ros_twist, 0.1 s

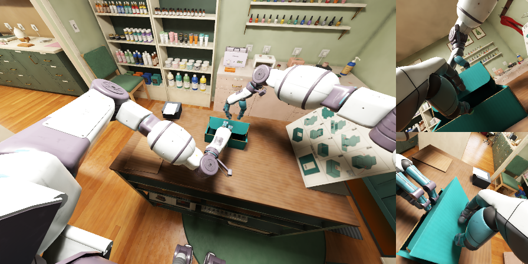R 723 -43 145, -11 -14 -98, 8 99 -15, 30, tips 22 33 153, 30 82 155, 6 83 154. L 596 -14 121, 78 -14 -61, -60 11 -80, 30, tips 21 -32 153, 30 -83 155, 6 -83 154. Base. Head 14 49. Camera 111 19 661, 64 16 -75, 25 -97 0

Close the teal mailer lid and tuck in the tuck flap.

right_twist: {linear: {x: -0.028, y: -0.021, z: -0.023}, angular: {x: -0.09, y: -0.07, z: -0.11}}
right_gripper: {position: 0.031}
right_thumb: {thumb_x: 0.000, thumb_y: 0.000, thumb_z: 0.000}
right_index: {index_x: 0.000, index_y: 0.000, index_z: 0.000}
right_middle: {middle_x: 0.000, middle_y: 0.000, middle_z: 0.000}
left_twist: {linear: {x: -0.032, y: -0.010, z: -0.060}, angular: {x: 0.02, y: -0.03, z: -0.14}}
left_gripper: {position: 0.032}
left_thumb: {thumb_x: 0.000, thumb_y: 0.000, thumb_z: 0.000}
left_index: {index_x: 0.000, index_y: 0.000, index_z: 0.000}
left_middle: {middle_x: 0.000, middle_y: 0.000, middle_z: 0.000}
cmd_vel: {linear: {x: 0.000, y: 0.000}, angular: {z: 0.00}}
head: {pan: 0.00, tilt: 0.00}
